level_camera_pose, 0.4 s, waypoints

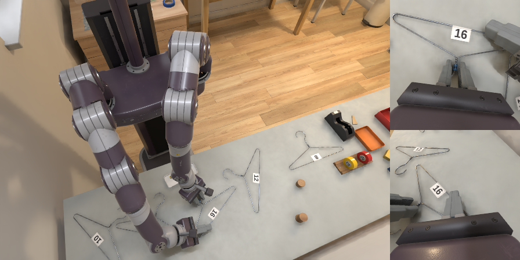R 40 918 90, 79 57 21, 26 0 -97, 0. L 8 918 199, 28 93 -23, -64 0 -77, 20. Base. Camera 1739, -1 86 51, 100 1 0
R510730273579557521526500403000 L502730300528593477436500423020 B500500500

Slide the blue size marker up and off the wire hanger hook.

R509732273578558521526501403000 L502730299528593476436499423020 B500499501
